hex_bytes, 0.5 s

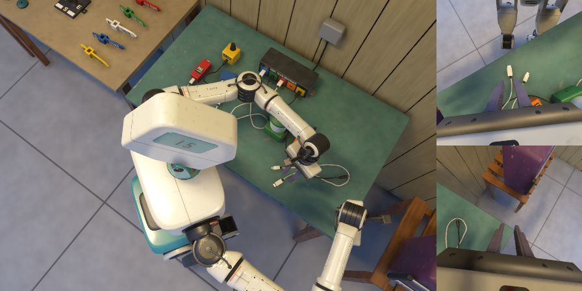R 424 1176 111, 33 94 -7, -21 0 -98, 28. L 233 1247 321, -18 98 -11, -55 0 84, 28. Base. Camera 2095, -2 94 33, 100 3 0

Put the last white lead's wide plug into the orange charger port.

800800800800800800C8481A7E38617FA7F786AC84800800800
